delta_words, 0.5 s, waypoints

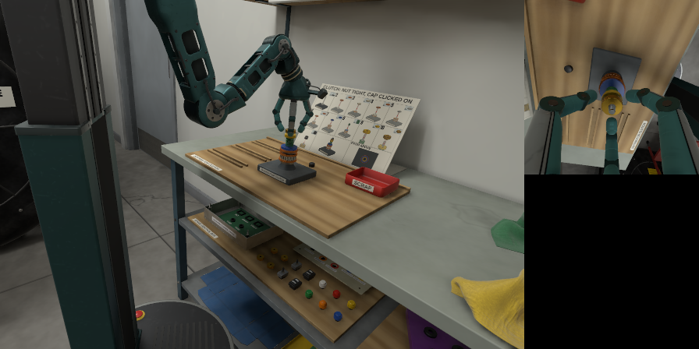R 105 234 944, 0 100 0, -91 0 -41, 50, tips 0 -34 152, 29 17 152, -29 17 152. Base. Camera 398, 2 38 92, 100 -6 0

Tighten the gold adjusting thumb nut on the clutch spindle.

R right 0 close 15t500508500i493496500m507496500 B500500500
